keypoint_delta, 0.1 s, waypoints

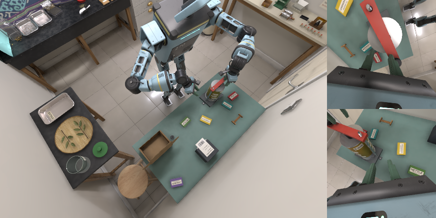R 224 947 504, 63 77 -12, -19 1 -98, 34. L 434 931 576, 1 100 -1, -1 1 100, 40. Base. Camera 1168, -2 93 37, 100 2 0

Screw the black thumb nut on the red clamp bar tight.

R500500501 L491500514497500506499500498 B501500500
